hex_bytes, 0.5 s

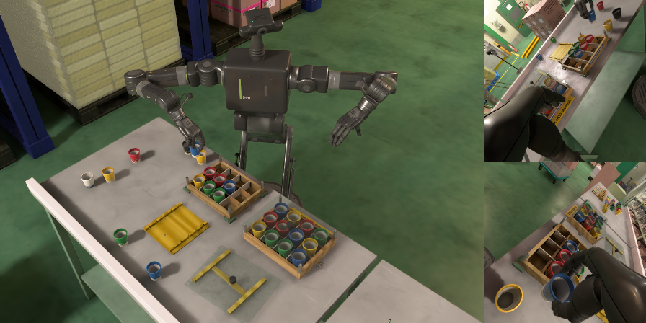R -248 1257 1525, -1 100 0, 79 0 -61, 41, tips 15 18 124, 23 74 125, 6 74 125, -10 41 60, -21 40 55. L 358 1147 1415, 1 100 0, 94 0 33, 96, tips 15 12 123, 21 -106 124, 4 -106 125, -13 -107 122, -28 -104 102. Base. Camera 2265, -3 66 75, 100 4 0

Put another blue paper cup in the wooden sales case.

9CFBD49DD809804682B958008008008008008008008008008008008008008008007EE805809800800800000800800800800800800800800800800800800800800800800800800
